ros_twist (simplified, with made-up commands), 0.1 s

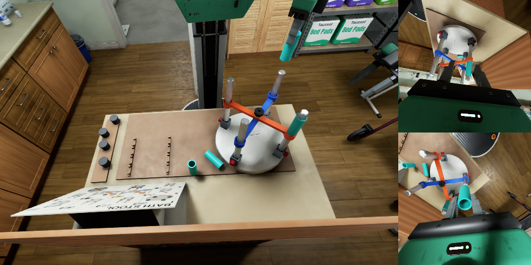R 403 191 435, 0 -2 -100, -78 62 -1, 31. L 516 400 315, 8 -64 -76, 99 13 0, 50. Base. Camera 916 -107 766, -54 0 -84, 8 100 -5

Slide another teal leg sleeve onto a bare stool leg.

right_twist: {linear: {x: -0.003, y: 0.003, z: -0.038}, angular: {x: 0.00, y: 0.00, z: 0.00}}
right_gripper: {position: 0.027}
left_twist: {linear: {x: 0.001, y: -0.004, z: 0.001}, angular: {x: 0.00, y: 0.00, z: 0.00}}
left_gripper: {position: 0.050}
cmd_vel: {linear: {x: 0.000, y: 0.000}, angular: {z: 0.00}}
